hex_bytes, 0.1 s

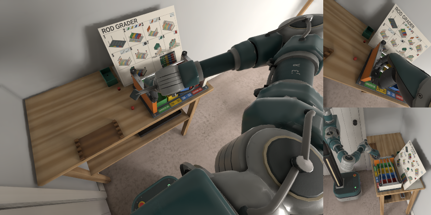R -40 498 357, -1 100 -1, -46 0 89, 21, tips 16 28 124, 23 63 125, 6 65 125, -10 41 57, -21 40 52. Base. Head -32 59. Camera 632, 0 85 52, 100 0 0

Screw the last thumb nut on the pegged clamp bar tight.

7F88048067FE809A6AEFE800800800800800800800800800800800800800800800800800800800800
